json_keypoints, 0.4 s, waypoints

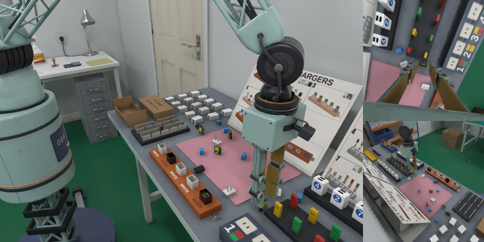R 793 -390 58, -1 0 -100, -82 -57 1, 43. Base. Camera 573 -895 536, 3 89 -45, 100 -6 -5
{"arm": {"points": [793.1, -389.1, 178.2, 818.3, -371.7, 58.0, 766.7, -407.4, 58.3]}, "base": [0.0, 0.0, 0.000]}

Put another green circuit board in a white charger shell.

{"arm": {"points": [793.0, -387.8, 165.5, 818.7, -370.5, 45.3, 767.1, -406.3, 45.6]}}
